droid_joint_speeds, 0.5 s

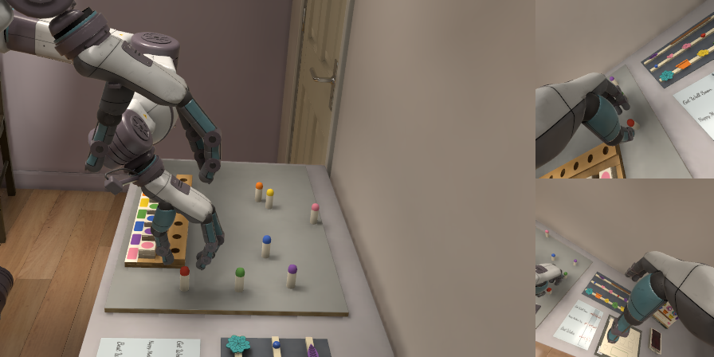R joints 42 94 14 108 90 -77 19, 616 -560 389, 0 0 -100, 100 0 0, 119, tips 21 -14 152, 30 130 154, 6 130 155. L joints 114 -5 -92 91 46 -93 95, 654 -326 88, -1 1 -100, -100 0 1, 40, tips 21 -27 153, 34 -88 154, 9 -88 155. Torso joints 387. Base. Camera 691 -1272 722, 10 89 -44, 99 -7 8

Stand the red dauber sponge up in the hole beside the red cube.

[0.00, 0.00, 0.00, 0.00, 0.00, 0.00, 0.00, 0.00, 0.000, 0.000, 0.000, 0.000, 0.000, 0.000, 0.000, 0.000, 0.000, -0.04, 0.00, -0.02, -0.01, -0.04, 0.02, 0.02, 0.73, -0.001, -0.011, 0.000, 0.000, 0.009, 0.000, 0.000, 0.012, 0.000, 0.000, 0.000, 0.000, 0.000]
